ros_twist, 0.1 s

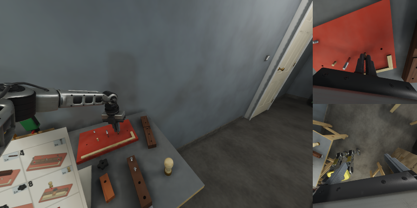R 301 -436 442, 0 0 -100, 0 -100 0, 110. L 505 386 53, 0 0 -100, 26 -96 0, 7. Base. Head 17 29. Camera 127 27 483, 84 26 -48, 29 -96 0

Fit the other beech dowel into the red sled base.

right_twist: {linear: {x: 0.000, y: 0.000, z: 0.000}, angular: {x: 0.00, y: 0.00, z: 0.00}}
right_gripper: {position: 0.110}
left_twist: {linear: {x: 0.001, y: -0.004, z: -0.020}, angular: {x: 0.00, y: 0.00, z: 0.00}}
left_gripper: {position: 0.000}
cmd_vel: {linear: {x: 0.000, y: 0.000}, angular: {z: 0.00}}
head: {pan: 0.00, tilt: 0.00}
